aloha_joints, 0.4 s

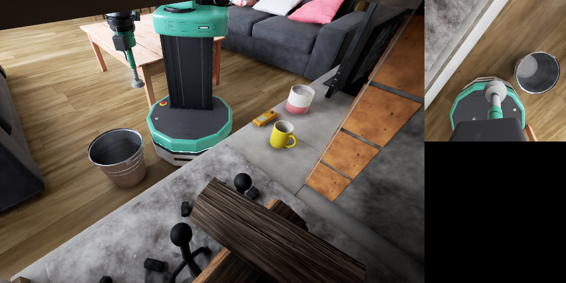R joints 13 10 33 100 0 38 -13, 431 -89 681, 0 0 -100, 0 -100 0, 40. Torso joints 492. Camera 1024 198 1024, -70 -3 -71, -6 100 2
[0.236, 0.168, 0.568, 1.742, -0.001, 0.664, -0.235, 1.00, 0.492]

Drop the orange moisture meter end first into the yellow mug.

[0.237, 0.158, 0.565, 1.744, -0.001, 0.675, -0.236, 1.00, 0.449]
